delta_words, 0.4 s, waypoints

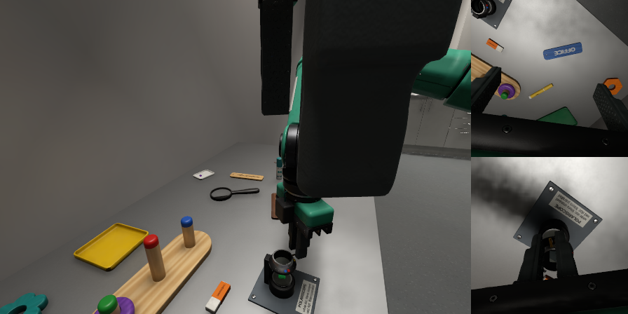R 107 318 331, -2 100 1, 29 1 -96, 14. L 28 16 109, 0 100 0, -4 0 -100, 110. Base. Camera 416, -2 35 94, 100 5 0

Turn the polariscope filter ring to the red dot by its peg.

R left 1 down 8 near 1 tipaway 0 L right 0 B500500500
